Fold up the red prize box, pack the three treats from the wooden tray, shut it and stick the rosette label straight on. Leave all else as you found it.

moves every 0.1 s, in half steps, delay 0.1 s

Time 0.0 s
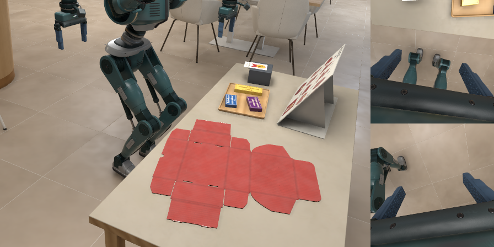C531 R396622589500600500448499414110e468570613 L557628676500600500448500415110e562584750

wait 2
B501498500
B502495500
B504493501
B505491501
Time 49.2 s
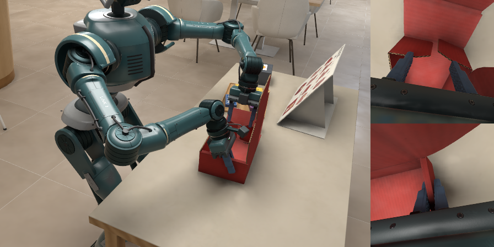C531 R550676470540591486464501407009e471627430 L561665529493598484593501464069e555606611

hold
hold
R497520492
R497526492
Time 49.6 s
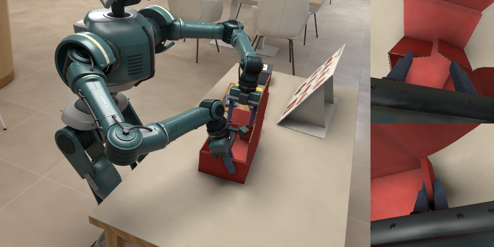C531 R550676470539591485464500407008e471627430 L561665529493598484593501464069e555606611

R497536492
R497544492
R497550492
R497554492
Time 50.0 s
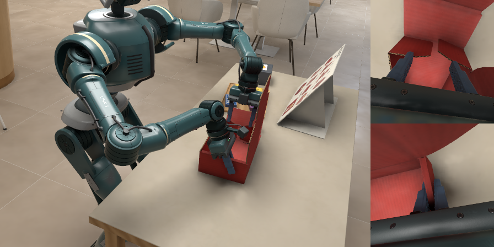C531 R550677470540590484464500407009e471628431 L561665529493598484593501464070e555606611

R497554492
R497554492
R497552494
R497548494
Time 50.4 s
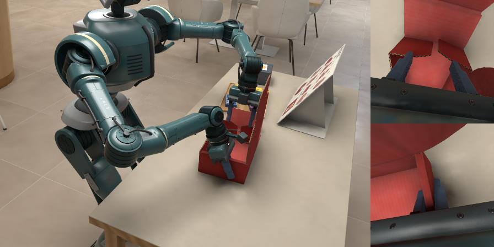C531 R550681470540590484464500407009e470629431 L561665529493598484593501464070e555606611

hold
hold
hold
R497544494503500504497
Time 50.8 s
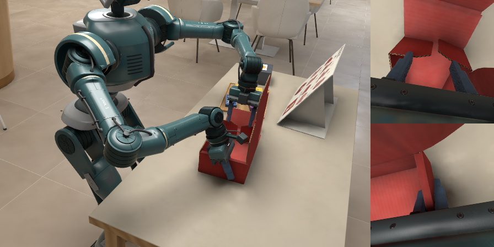C531 R550682470540591485464500407009e470629431 L561665529493598484593501464070e555606611

R497548494
R497550494
R497552494
hold
hold
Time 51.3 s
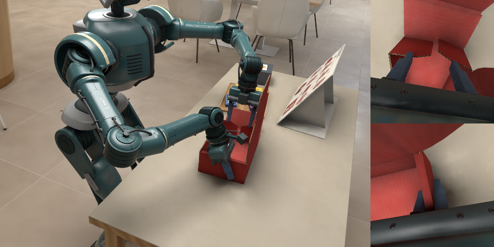C531 R550682470539591485464500407009e470629431 L561665529493598484593501464070e555606611

hold
hold
R497556494
R497558494
hold
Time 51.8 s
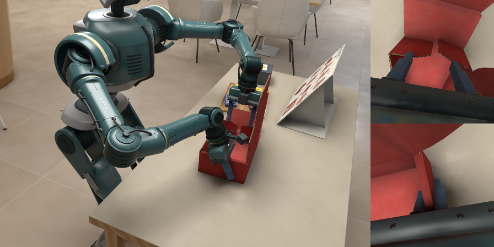C531 R550682470539591485464500407009e470629431 L561665529493598484593501464070e555606611

R497558494
hold
hold
R497560494
hold
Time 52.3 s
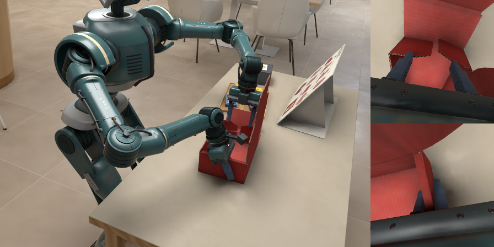C531 R550682470539591485464500407009e470630431 L561665529493598484593501464070e555606611

hold
hold
hold
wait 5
R504506497502500501500
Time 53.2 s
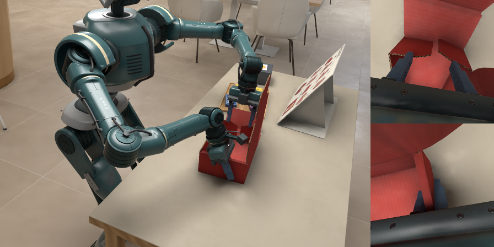C531 R550682470539591485464500407009e471630431 L561665529493598484593501464070e555606611

hold
R505506498501500498508
hold
R503502499500500500500
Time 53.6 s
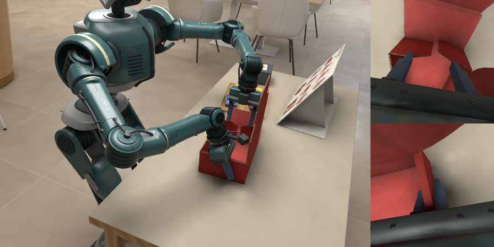C531 R550682470538591486465500406009e471629431 L561665529493598484593501464070e555606612

hold
hold
hold
hold
R503502499500500500500
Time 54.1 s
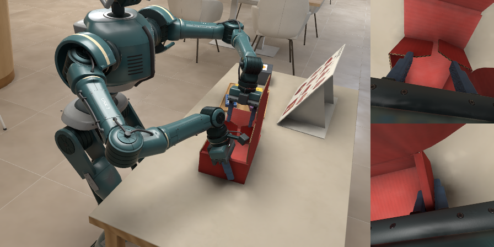C531 R550682470537592486465500406009e471629431 L561665529493598484593501464070e555606612

hold
hold
hold
hold
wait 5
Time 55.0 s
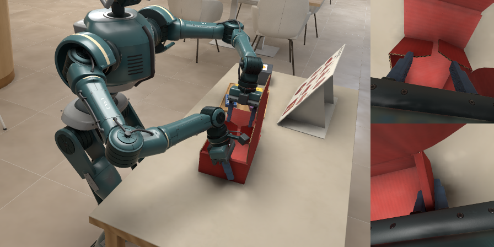C531 R550682470537592486465500406009e471629431 L561665529493598484593501464070e555606612

R499538493501502498500
R498572487500504496500
R496586487
R494590486
R506508497500500500500 L506506497502500501500
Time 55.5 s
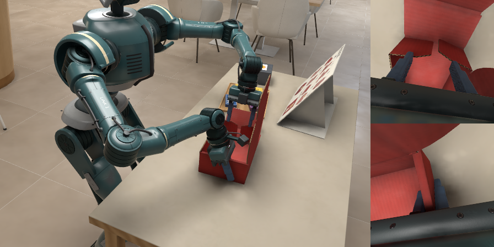C531 R550683470537592486464501407010e471629431 L561665529493598484593500464070e555606611

R506506497500500500500
hold
L498506499
hold
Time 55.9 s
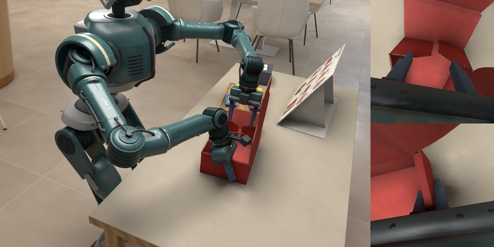C531 R551682470537592487465500406009e472629431 L562665529493598484593501465070e555606611

R499514497 L499502497
R500520496499498497500 L498490495
R504524493498496495500 L502478501500504500496
L520470535496512498500
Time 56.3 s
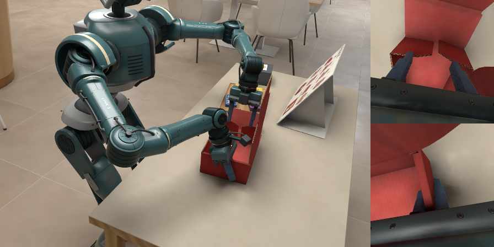C531 R551682470538592487465501406009e471629431 L561663528493598484593501464070e555605611

L535474568494526495486
L540486571491548491500
L539498554490564485483
L538504547486572484500
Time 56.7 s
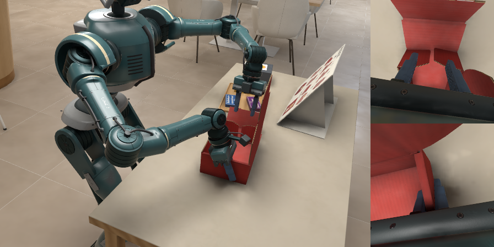C531 R551682469539591487466501406009e471629431 L567658540494598481581493442048e551605625

L538504547486574484484e479500550
L539504545486574484500
L538504545487574482484
L537506546486574484500
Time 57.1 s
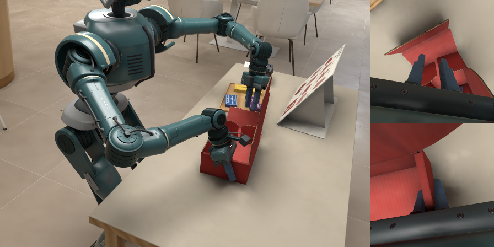C531 R551682469539591487466501406009e471629431 L575659550494596474538478410023e547606634

L537508546486574484487
L534520543487574482500
L531536536489568483494
L519560519494546490500
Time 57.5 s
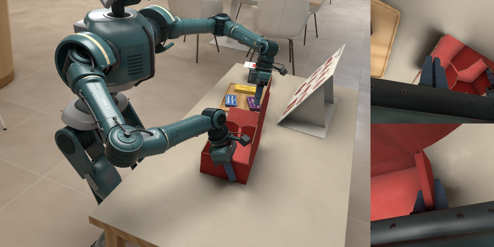C531 R551682469539591487466501406009e471629431 L582661560490594468485467407000e544609639

L507578504497524496500
L499586493
L498578490
L499546493e501510494
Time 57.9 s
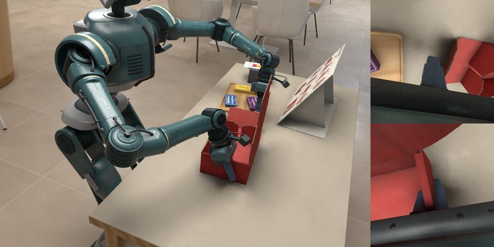C531 R551682469539591487466501406009e471629431 L583677561487594468469466411000e545615636

Le501496498
hold
L501502498
L500504491501500498500
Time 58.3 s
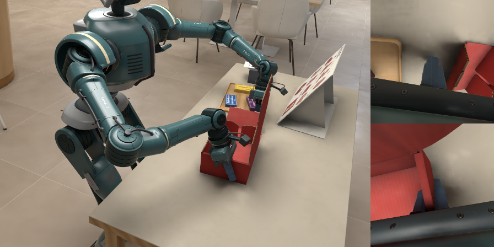C531 R551682469539591487466501406009e471628431 L583681561488594468469466411000e545614636

L496510473504502497500
L492514455509502496500
L487516448519500494500
L484514449522500493500
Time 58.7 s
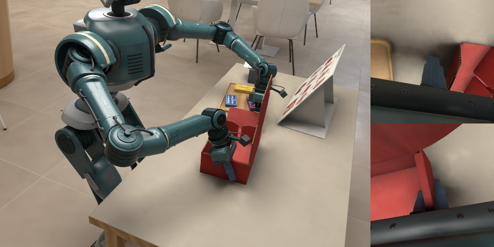C531 R551682469539591487466501406009e471628431 L582682554490596472467471410000e548615630

L486510457518500496500
L490498468509500496500
L492478476499498493500
L493456478489498490513
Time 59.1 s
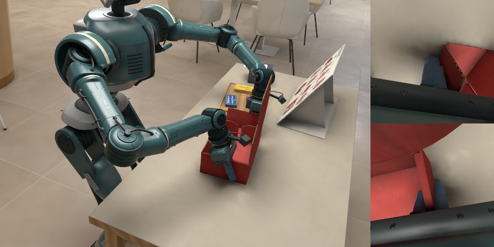C531 R552682469539591486466500406009e471628431 L579683547495598483467482407000e551614623

L492442476481496485500
L490442468475496483526
L485450456477496483500
L483458455482496484523
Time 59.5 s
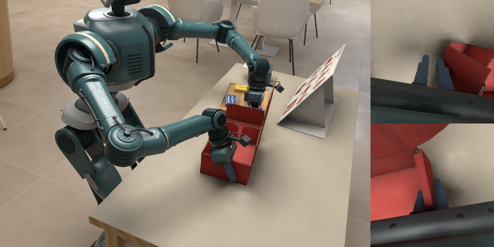C531 R552682469538591486466500406009e471628431 L578671543507595470468474409024e549611629

L491456470486494484500
L494454481488494485520
L492466471494496486500
L486484454501498485513e518490462
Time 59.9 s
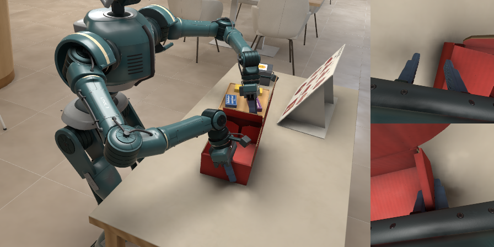C531 R552682468539591487466501406009e470628431 L576663538519591463468470410051e548609631

L481500438506498485500e525496443
L478514434505498487490e525500430
L479526437505498491500e521512434
L482534448506500497488e515516440
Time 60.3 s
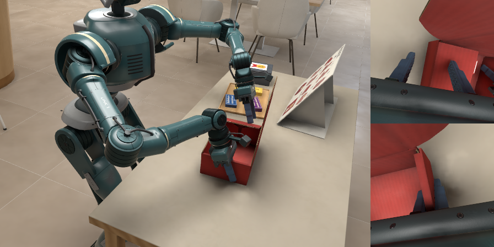C531 R552682469538591486466500406009e471628431 L571662525530589465467476409059e554609617

L491544470510500498500e510514455
L499550493513500496485
L504548509516500495500
L503546511515502497490
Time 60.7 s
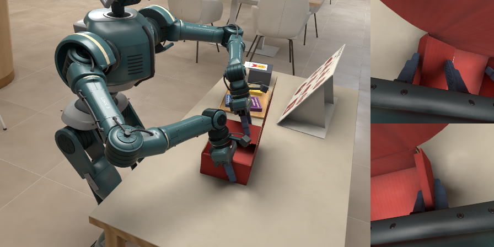C531 R552682469538591486466500406009e471629431 L570669521534590473467485407040e555611609

L504540513518502496482
L507528517516500495475
L508524515513500496500
L505524512510500498500
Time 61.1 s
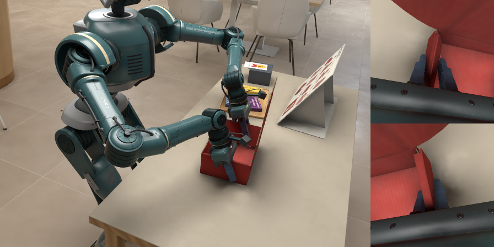C531 R552682469538591486466500406009e471629431 L570675523538591483466497406015e556612606

L503520506506500501495
hold
hold
hold
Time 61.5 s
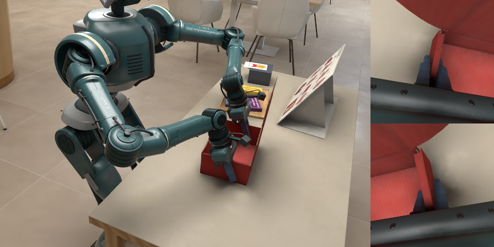C531 R552682469538591486466500406009e471629431 L571675524539591486466500406009e556612605

hold
hold
hold
hold
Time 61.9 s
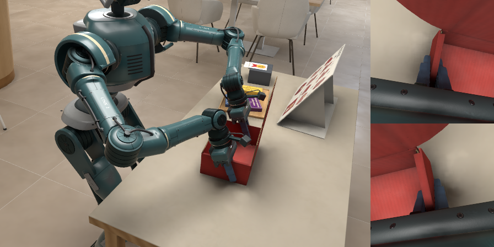C531 R552682469538591486466500406009e471629431 L571675524539591486466500406009e556612605

hold
hold
hold
L504526502501502503496
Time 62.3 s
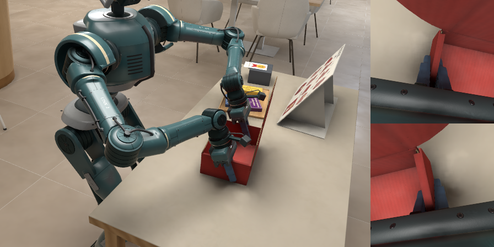C531 R552682469538591486466500406009e471629431 L571676524539591486467500406009e556612605

L503534504501502503509
L503542504
L504546502
L503538504
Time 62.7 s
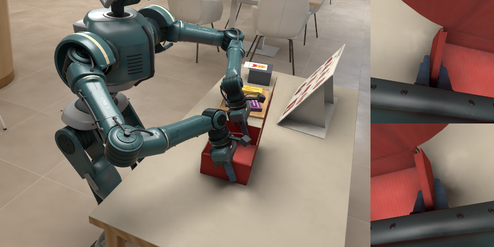C531 R552682469538591486466500406009e471629431 L571679524539591486466500406010e555614604

L503538504
L501542503499500502507
L501548503
L503546504
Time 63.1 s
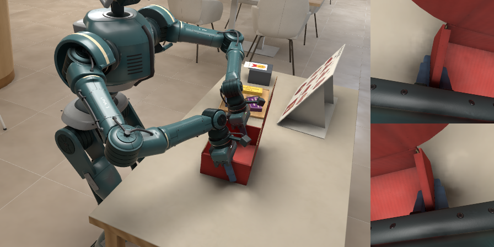C531 R552682469538591486466500406009e471629431 L571681524538592487467500406010e555615604

hold
L504544502
hold
hold
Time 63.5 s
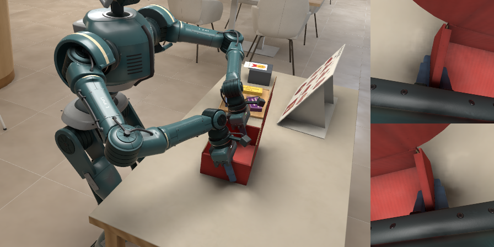C531 R552682469538591486466500406009e471629431 L570682524537592487467500406010e555615604

hold
R503518499501498498510 L505524498499502497510
R505512496501498498521 L505506496499500497520
R505504494 L505498494
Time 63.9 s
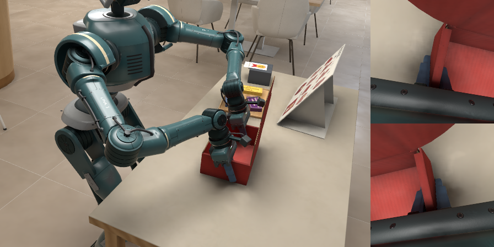C531 R552682469538592487467501406018e471629431 L570682524536592488467500406010e555615604

R504494493499500497509 L505484494496500495523
R501462498 L505440498
R500426500 L504396502497498496523
R498406499 L503386511497486501500
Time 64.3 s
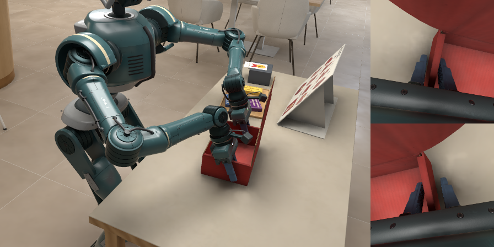C531 R552674468539591487467501406032e471625430 L571670524538592487468499405030e556609605

R497408496502502501503 L500404522496472507507
R493422492515508510500 L500444538495450513500
R486432488532516517500 L498480551493432519500
R482448482543520520500 L499500558492424520500
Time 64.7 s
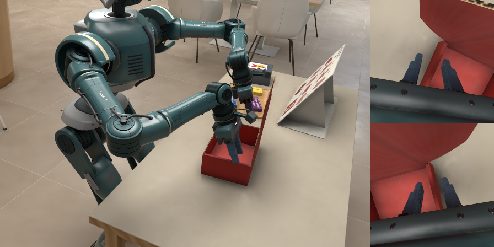C531 R551657467533594495461509409035e471617427 L571656531532594495501494400037e556604609

R481462481547522522500 L497502557492424520504
R481466481548524525500 L497504557492424520500
R481466481548524525500 L497504557492424520500
R484466483547524522500 L496504559492424520500
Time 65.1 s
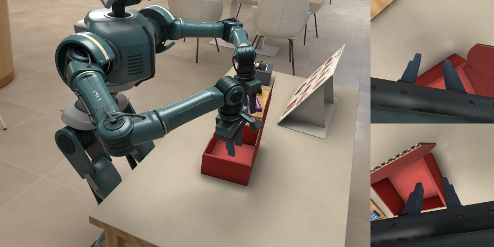C531 R546648463519595525443531424035e468616425 L570657543519598502555492417041e554606617

R486466484549524523500 L497504562490422519505e483502550
R487466486548524525500e496510500 L501504566491422518500
R490466488548524525500 L505506573493424514503
R495468493548524525500 L509512582494422512500
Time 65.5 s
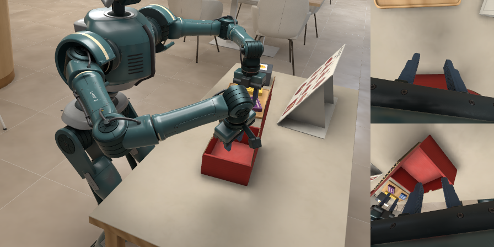C531 R544642460511585551427542446035e466617425 L570657555506600502589496454049e551606626

R499464493547524522500 L515512592495422509504
R502466496547522522500 L521516606497424505500
R504464497549522523500 L527520616499424502505e443494579
R507466499549524523500 L530522620502424501500e443490570
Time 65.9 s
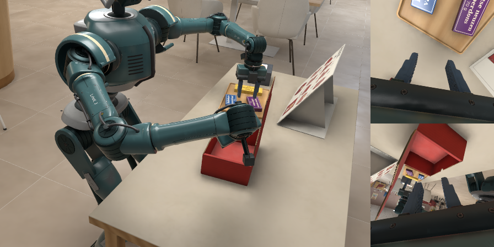C531 R544633459510561579411541479035e467620426 L575661579499600499599501516058e539607646

R511468501548524525500 L532522620502424501504
R515468501547524522500 L531522622503424499500
R517466502547524522500 L531522622503424499504
R515466501549524523500 L529520621501424498500
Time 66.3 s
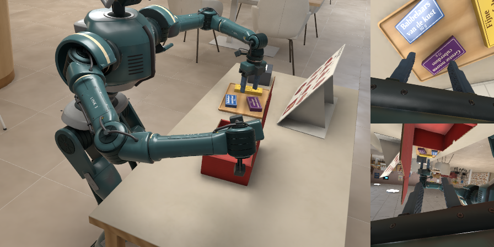C531 R546627459516536592405530505035e467623426 L580665602499600500579501561066e530606655

R518468500549524523500 L529520621500424500505
R518468500549524523500 L531520622502424501500
R517470498545522521500 L529520612503430499500
R511482497528514515500 L517512572501456498500
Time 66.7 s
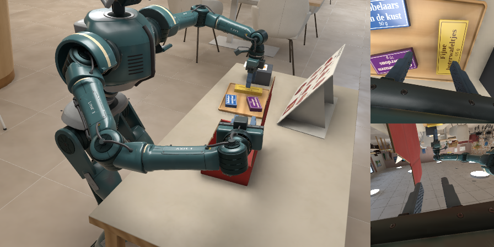C531 R551619459531503595405504531035e462631427 L588669630499600500528501596071e521605662

R504494500 L506504528
hold
hold
R500500500 L499502497502500501500
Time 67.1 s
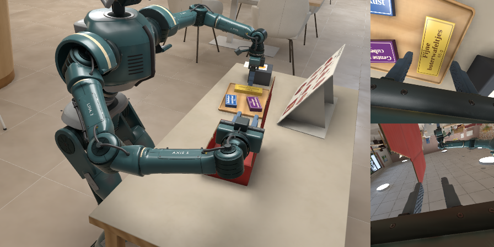C531 R551618459533500594406500533035e462632427 L588670634500600500522501598071e520605663

hold
L500516500
L498544504
L497560505
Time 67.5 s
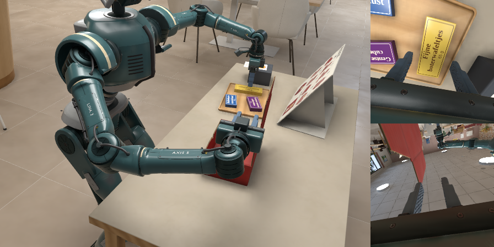C531 R551618459533500594406500533035e462631427 L588674634499600500521500598071e521606662

L498556504
L499538502
hold
hold
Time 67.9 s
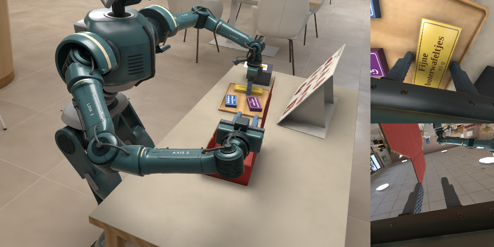C531 R551618459533500594406500533035e462631427 L588682634499600500521500598071e522607661

hold
L500500500500500500478
hold
hold
hold
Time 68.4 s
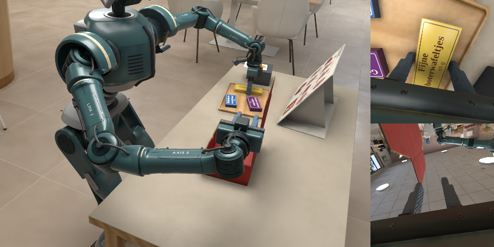C531 R551618459533500594406500533035e462631427 L588682634499600500521500598057e522607661

hold
hold
hold
L500500500500500500490
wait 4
L501444498
L502392492500504500500
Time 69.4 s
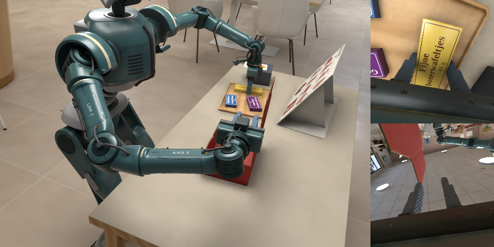C531 R551618459533500594406500533035e462632427 L588682634499600500522500598054e521606662

L493380465498520499500
L484408435500540500500
L478448407500558500500
L474480389499568502500
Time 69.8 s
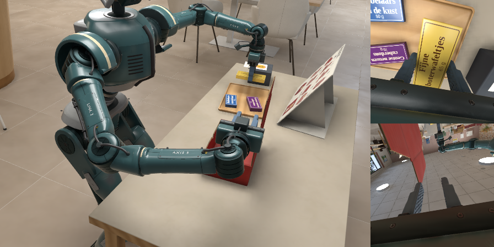C531 R551618459533500594406500533035e462631427 L586660625500600500540500592054e521604662

L471496383499570502500e541502474
L473498384499570502500e544500469
L472498386498570499500
L470500385497572501500
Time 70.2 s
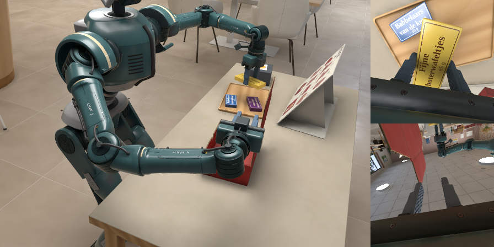C531 R551618459533500594406500533035e462631427 L580658601499600501580500560054e531605655

L471498383497572501500
L472498386500570500500
L471498383500570500500
L472498381497568501500e554500422
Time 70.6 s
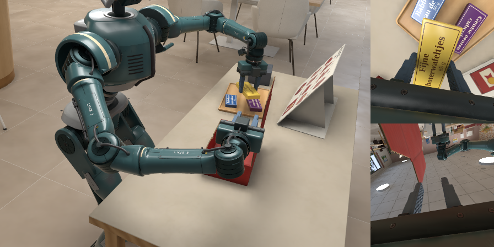C531 R551618459533500594406500533035e462631427 L574658576500600501599500511054e542608641

L470498376497560501500
L467498372498550499500
L465500369500530500500
L465500369500514500500
